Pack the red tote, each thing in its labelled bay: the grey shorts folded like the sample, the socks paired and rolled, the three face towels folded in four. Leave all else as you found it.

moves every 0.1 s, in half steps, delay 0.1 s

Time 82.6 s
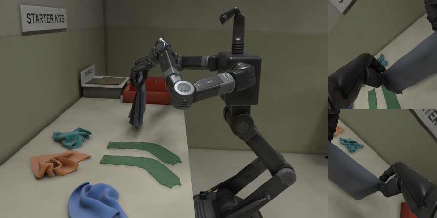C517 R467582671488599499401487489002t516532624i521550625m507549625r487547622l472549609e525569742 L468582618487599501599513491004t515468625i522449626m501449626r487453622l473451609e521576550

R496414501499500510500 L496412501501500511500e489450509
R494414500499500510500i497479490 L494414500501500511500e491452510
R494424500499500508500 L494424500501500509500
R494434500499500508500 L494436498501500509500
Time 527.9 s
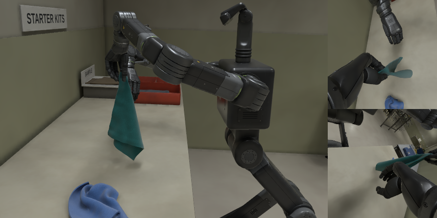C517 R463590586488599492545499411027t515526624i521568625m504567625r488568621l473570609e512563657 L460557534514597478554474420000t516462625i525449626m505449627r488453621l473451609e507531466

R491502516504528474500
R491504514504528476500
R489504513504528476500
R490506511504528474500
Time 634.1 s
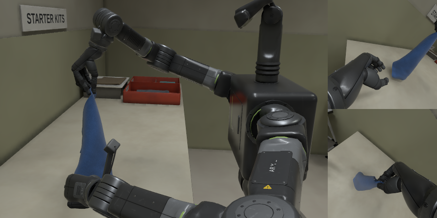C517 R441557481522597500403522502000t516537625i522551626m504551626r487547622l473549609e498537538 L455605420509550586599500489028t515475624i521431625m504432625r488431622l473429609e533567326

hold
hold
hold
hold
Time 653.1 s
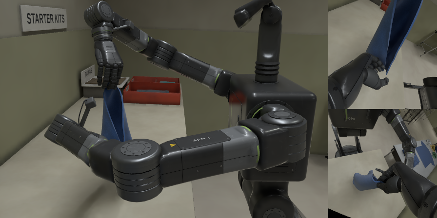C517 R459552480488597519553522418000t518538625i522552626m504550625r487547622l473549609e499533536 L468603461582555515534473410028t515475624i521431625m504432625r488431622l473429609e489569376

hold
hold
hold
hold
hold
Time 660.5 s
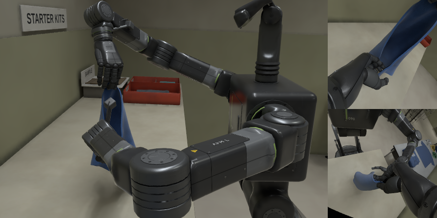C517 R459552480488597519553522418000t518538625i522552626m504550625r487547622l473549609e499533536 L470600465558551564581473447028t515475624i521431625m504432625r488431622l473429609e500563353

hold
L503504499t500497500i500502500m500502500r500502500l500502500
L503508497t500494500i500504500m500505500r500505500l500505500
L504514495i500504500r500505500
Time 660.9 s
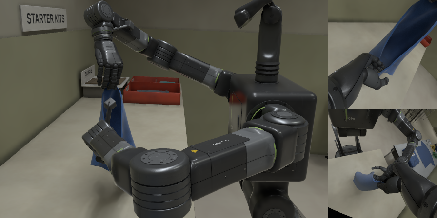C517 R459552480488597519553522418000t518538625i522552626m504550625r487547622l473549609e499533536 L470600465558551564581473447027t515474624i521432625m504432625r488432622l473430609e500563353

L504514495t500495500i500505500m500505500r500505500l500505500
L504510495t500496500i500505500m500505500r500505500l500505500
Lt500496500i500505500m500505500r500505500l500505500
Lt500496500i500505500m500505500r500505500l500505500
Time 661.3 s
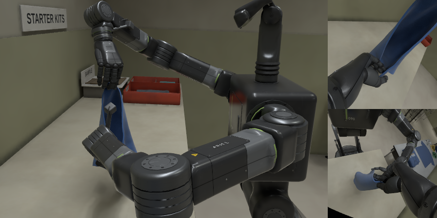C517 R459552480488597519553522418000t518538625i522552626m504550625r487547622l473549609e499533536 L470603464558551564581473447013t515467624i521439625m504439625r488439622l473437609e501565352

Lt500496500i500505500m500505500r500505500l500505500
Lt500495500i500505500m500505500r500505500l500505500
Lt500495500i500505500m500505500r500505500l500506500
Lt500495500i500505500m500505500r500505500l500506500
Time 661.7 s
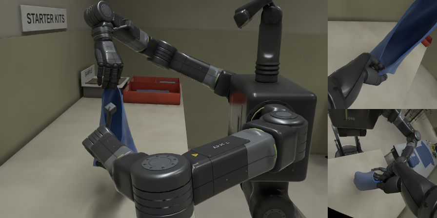C517 R459552480488597519553522418000t518538625i522552626m504550625r487547622l473549609e499533536 L470603464558551564581473447002t515462625i521444626m504446625r488445622l473443609e501565352

Lt500494500i500506500m500505500r500505500l500506500
Lt500492499i500507498m500506499r500505500l500505500
Lt500493498i500505499m500502499
Lt501484494i499510496m500505497
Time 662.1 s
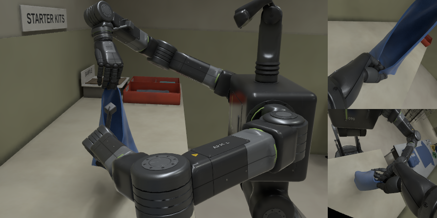C517 R459552480488597519553522418000t518538625i522552626m504550625r487547622l473549609e499533536 L470603464558551564581473447000t515462626i521446626m504449626r488451622l473450610e501565352

Lt502476490i499514494m501506496
Lt502474489i498515494m501507496
Li498515494
hold
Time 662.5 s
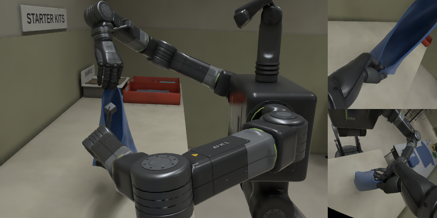C517 R459552480488597519553522418000t518538625i522552626m504550625r487547622l473549609e499533536 L470603464558551564581473447000t515459625i520447626m504450625r488453622l473451610e501565352

hold
hold
hold
hold
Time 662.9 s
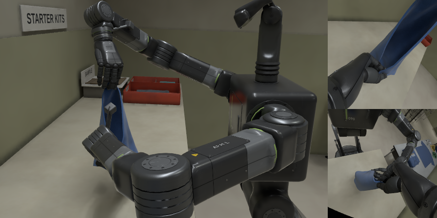C517 R459552480488597519553522418000t518538625i522552626m504550625r487547622l473549609e499533536 L470603464558551564581473447000t515459625i520448626m504450625r488453622l473451610e501565352

hold
hold
hold
hold
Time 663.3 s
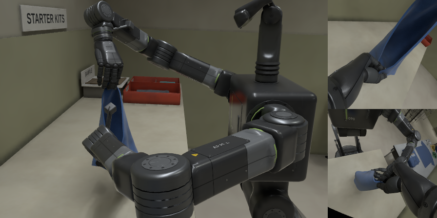C517 R459552480488597519553522418000t518538625i522552626m504550625r487547622l473549609e499533536 L470603464558551564581473447000t515459625i520448626m504450625r488453622l473451610e501565352

hold
hold
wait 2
R501496503500502500500 L500496500
R499496504499506502500 L497494501497498501500
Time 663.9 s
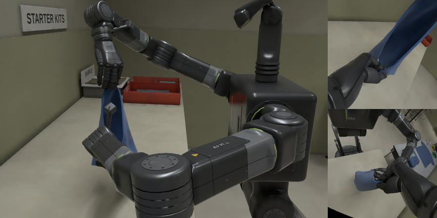C517 R459552480488597519553522418000t518538625i522552626m504550625r487547622l473549609e499533536 L470603464558551564581473447000t515459625i520448626m504450625r488453622l473451610e501565352

R498496508497508501500 L494492500495498503500
R497496510497510501500e505494510 L494490500494498504500
R494494511497514501500 L492488498494498504500
R492494510499516502500 L492486498494498504500
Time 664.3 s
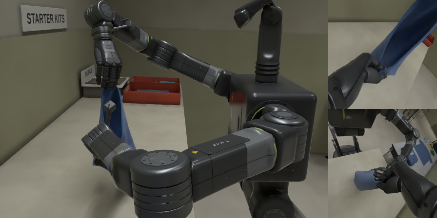C517 R458552481489598518549522415000t518538625i522552626m504550625r487547622l473549609e499533537 L469603464557553563582473449000t515459625i520448626m504450625r488453622l473451610e501563353

R492494512497518501500 L490484497492498506500
R489494513497520501500 L488482498492496506500
R488492517497524501500 L486480498489496507500
R488492517497526501500 L484480497489496507500
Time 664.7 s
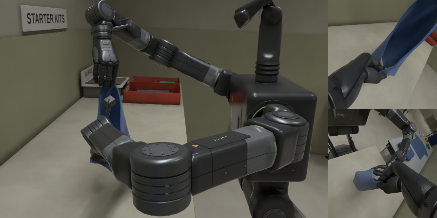C517 R456551483490598518539521410000t518538625i523552626m504550625r487547622l473549609e500532539 L466600463554557561583473451000t515459625i520448626m504450625r488453622l473451610e500559353

R487494519497528503500 L483478494487496508500
R485494520497530503500 L481476494487496508500
R484494522497532503500 L480472496487496508500
R484496522495532503500 L480474496487496508500
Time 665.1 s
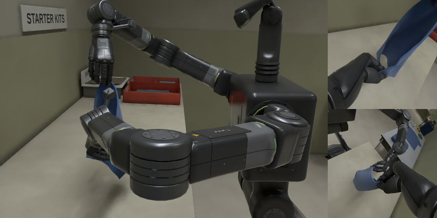C517 R453550487492598518521520404000t518538625i523552626m504550625r487547622l473549609e502532543 L463597462550565558586474456000t515459625i520448626m504450625r488453622l473451610e499553355

R484498522495532503500 L479474493486496510500
R482500522495532503500e513496523 L479474493486496510500
R484500524497534503500e513494523 L479472493486494510500e495458515
R484500524497534503500 L478474495486494510500
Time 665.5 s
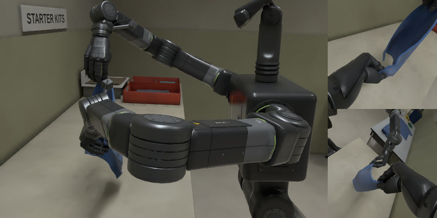C517 R449550491495598517500517401000t517538625i523551626m504550625r487547622l473549609e504532547 L458593460544572553588475460000t515459625i520448626m504450625r488453622l473451610e499548357

R484502524497534503500 L478474495486494510500
R484504522495534503500 L478476495484496510500
R484506522495534503500 L477476493484496510500
R484508522496532501500 L479476493486496510500
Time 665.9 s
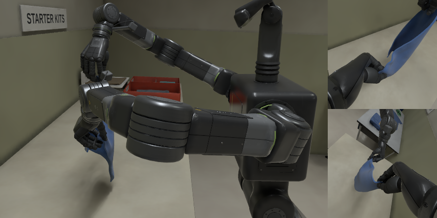C517 R446551495496599516481515403000t517538625i523551626m504550625r487547622l473549609e506532552 L454589459538579549591477465000t515459625i520448626m504450625r488453622l473451610e499541360

R484510522497532501500 L478476495487496508500
R485510520497532503500 L478476495487496508500
R485512520497534503500 L477478494486494510500
R485512520497534503500 L478478495486494510500
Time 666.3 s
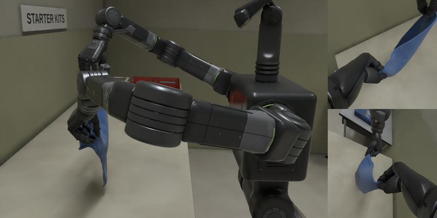C517 R443553499499599514460512409000t517538625i523551626m504550625r487547622l473549609e508534556 L449585458533585542593479470000t515459625i520447626m504450625r488453622l473451610e498536363

R485514520495534503500e513502519 L478480497486494510500
R484516518495534503500e513498517 L478480497484496510500
R484516518497534503500e510500514 L478482497486496510500
R486518518497534503500 L478482497486496510500
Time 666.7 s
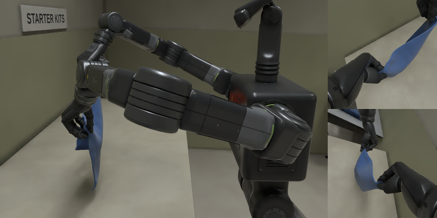C517 R439556503500599511441509420000t516538625i523551626m504551625r487547622l473549609e511534559 L444582457526590535595483475000t515459625i520447626m504450625r488453622l473451610e498531367

R486518517497532503500 L478484497486494510500
R486520517495532503500 L478486497484494510500
R484522516497532503500 L477484499486496510500
R484522516497534503500 L477486499487496508500
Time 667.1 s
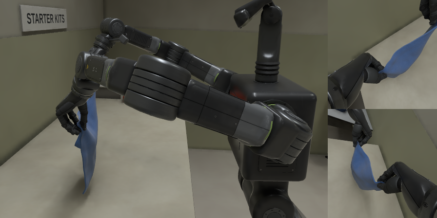C517 R436560506501600508425506435000t516538625i523551626m504551625r487547622l473549609e512536562 L439579456519594527597486479000t515459625i520447626m504450625r488453622l473451610e497528372

R485522514497534501500 L477486501486496510500
R485522514496534501500 L479488501486494510500e499478535
R485524514497532501500 L479490501486494510500
R487522513497530503500e503498503 L481490500487496508500
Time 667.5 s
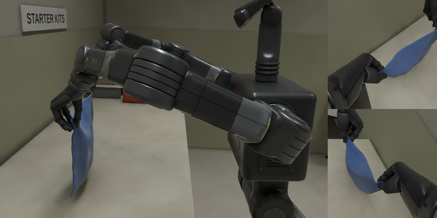C517 R432565509502600505411504455000t516538625i523551626m504551625r487547622l473549609e513537564 L434577456512598517598491484000t515460625i520447626m504450625r488453622l473451610e497524377

R488520511497530503500 L481490500487496508500
R489518509497528503500 L483492501489496509500
R489518507497524501500t502526490 L485494501491496508500
R489516507497522501500 L485494499491496508500
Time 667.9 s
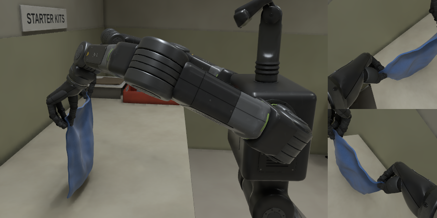C517 R429569512501600503404501473000t515538625i523551626m504551625r487547622l473549609e513537564 L429575456506599509599495487000t515460625i520447626m504450625r488453622l473451610e496522383

R491514508499520502500 L487494500492498506500
R492512504499518502500 L489496501492498506500
R495508503499516502500 L493496502494498504500
R495508503497514501500 L494496500494498504500
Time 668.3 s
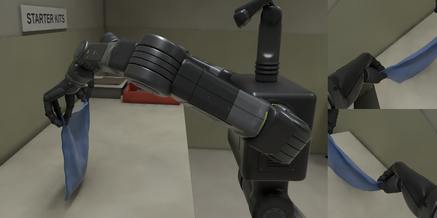C517 R427573513500600501401500487000t515538625i523551626m504552626r487547622l473549609e513538564 L426575456502600503599498489000t515460625i520447626m504450625r488453622l473451610e496521387

R497506501497510501500 L494496498495498503500
R497504501500508500500 L496498499497498503500
L498498499
hold
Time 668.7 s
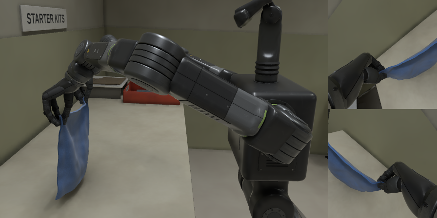C517 R426574514500600500400500494000t515538625i523551626m504552626r487547622l473549609e512538564 L425575457501600500600499490000t515460625i520447626m504450625r488453622l473451610e496521389

L503496497500500500500
hold
hold
L501498498
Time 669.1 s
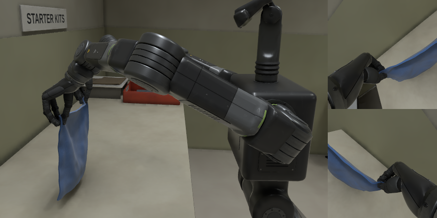C517 R426575514500600501400500495000t515538625i523551626m504552626r487547622l473549609e512538563 L425575456500600500600500491000t515460625i520447626m504450625r488453622l473451610e496521389

hold
R502498494
hold
hold
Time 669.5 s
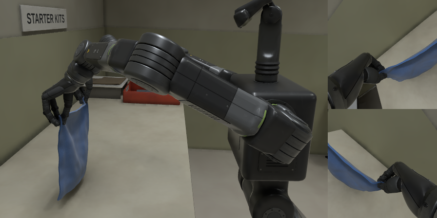C517 R426575514500600501400500495000t515538625i523551626m504552626r487547622l473549609e512538563 L424575457500600500600500491000t515460625i520447626m504450625r488453622l473451610e496521389

hold
hold
hold
hold
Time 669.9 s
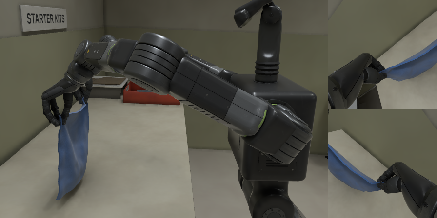C517 R426575514500600501400500495000t515538625i523551626m504552626r487547622l473549609e512538563 L424575457500600500600500491000t515460625i520447626m504450625r488453622l473451610e496521389

hold
hold
hold
hold
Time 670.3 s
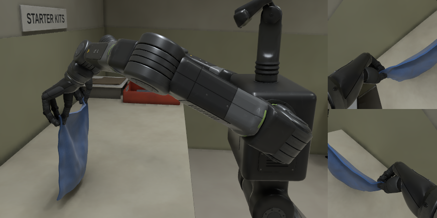C517 R426575514500600501400500495000t515538625i523551626m504552626r487547622l473549609e512538563 L424575457500600500600500491000t515460625i520447626m504450625r488453622l473451610e496521389

hold
hold
L503498497
R507502498 L508504496
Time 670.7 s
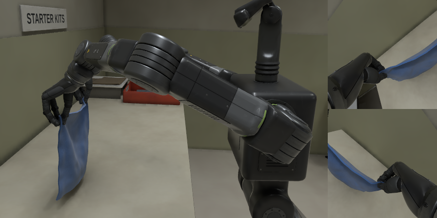C517 R426575514500600501400500495000t515538625i523551626m504552626r487547622l473549609e512538563 L424575457500600500600500491000t515460625i520447626m504450625r488453622l473451610e496521389

R511508499 L512510495
R518518502 L517518493
R523524501 L523522493
R531530502 L532528493
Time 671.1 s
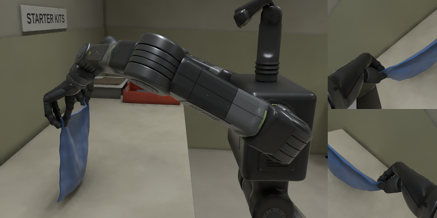C517 R427576514500600501400500495000t515538625i523551626m504552626r487547622l473549609e513539564 L425576456500600500600500491000t515460625i520447626m504450625r488453622l473451610e496521388

R540532500 L538532493e505496485
R549532499 L546534494e509490486
R556532497e529508528 L554534495e509490484
R558534496e529508528 L560534496
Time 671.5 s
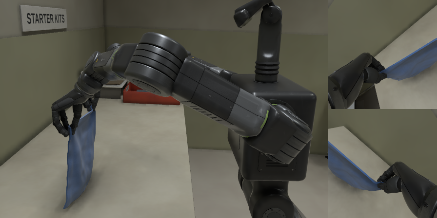C517 R433582514500600501400500495000t515538625i523551626m504552626r487547622l473549609e517541569 L431582455500600500600500491000t515460625i520447626m504450625r488453622l473451610e497520385

R558534496e529510528 L560534496
R558534496e529514528 L558534496
R558538498e525518525 L556536495
R556540497e524518523 L556540495
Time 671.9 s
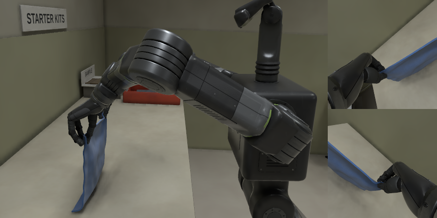C517 R443589514500600500400500495000t515538625i523551626m504552626r487547622l473549609e522543575 L442589455500600500600500491000t515460625i520447626m504450625r488453622l473451610e498519382

R554540496e524518523 L556540497
R554540496e523518520 L554542496
R554542496e523518520 L552542496
R552546496e520518517 L552546496
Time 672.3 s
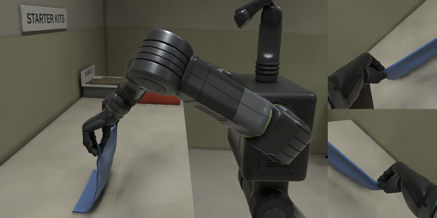C517 R455597514500600500400500495000t515538625i523551626m504552626r487547622l473549609e527547579 L453598455500600500600500491000t515460625i520447626m504450625r488453622l473451610e499519381

R550546495 L552546496
R549546497 L552546496
R549544497 L550544495
R547540497 L547540497
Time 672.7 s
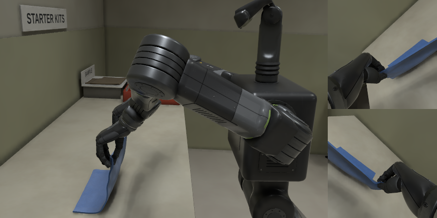C517 R464607514500600500400500495000t515538625i523551626m504552626r487547622l473549609e530550582 L463607455500600500600500491000t515460625i520447626m504450625r488453622l473451610e497522382

R546536496 L543538497
R539532498 L539532498
R532524498 L531526495
R524518497 L525520495
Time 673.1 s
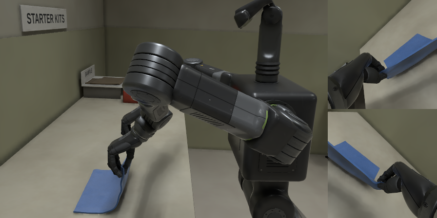C517 R472614514500600500400500495000t515538625i523551626m504552626r487547622l473549609e534554584 L471614455500600500600500491000t515460625i520447626m504450625r488453622l473451610e495525384

R518512497 L518514497
R511506497 L511506497
R507502498
hold
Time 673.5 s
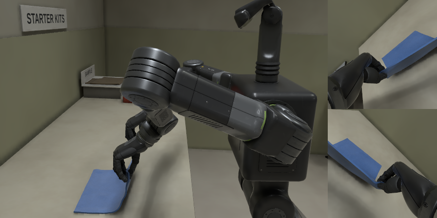C517 R476617514500600500400500495000t515538625i523551626m504552626r487547622l473549609e535556585 L474617454500600500600500491000t515460625i520447626m504450625r488453622l473451610e493527385

R501498498
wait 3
L500498494
hold
hold
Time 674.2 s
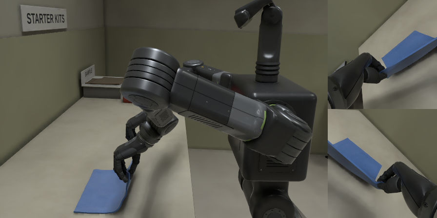C517 R476617514500600500400500495000t515538625i523551626m504552626r487547622l473549609e535556585 L474618454500600500600500491000t515460625i520447626m504450625r488453622l473451610e493527385

hold
hold
R494498498501500498500 L494500498501500498500e501496503
R486500498499500496500 L486500498499500496500
R473504498501500492500 L473502498498498493500
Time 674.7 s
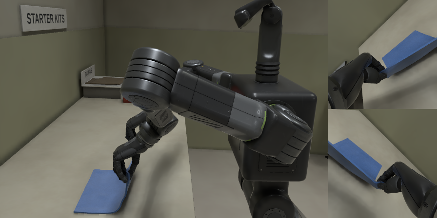C517 R476617513500600500400500495000t515538625i523551626m504552626r487547622l473549609e535556585 L474618454501600500600499491000t516460625i520447626m504450625r488453622l473451610e494527384

R463508498501498490500 L465506497499498489500
R453510497501498485500e463490477 L455512496501498485500
R446514497501498484500e458488474 L447516495499498483500
R444518497501498484500 L444520497499498483500
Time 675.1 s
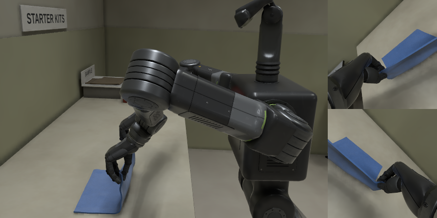C517 R469619513507600501400507494000t515538625i523551626m504552626r487547622l473549609e530555582 L468619454507600499599493492000t516460625i520447626m504450625r488453622l473451610e493528384

R446524497501500484500 L446524497499500483500
R446526499502500482500 L448528498499500483500
R448530498502500482500 L449530496499500483500e487530515
R448534498501500484500 L451534497499500483500e486534517
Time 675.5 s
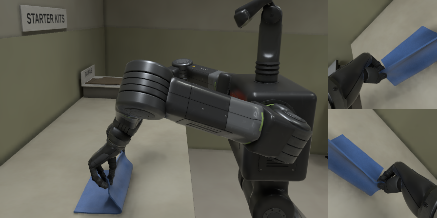C517 R459624513519598501402519494000t515538625i523551626m504552626r487547622l473549609e521555576 L458624454519598499598481492000t515459625i520447626m504450625r488453622l473451610e491534384

R453538497501500484500 L453536497499500483500
R454538498501500484500 L456540498499500483500
R456540498501500484500 L459542497499500485500
R458542499501500485500 L459544497498500487500
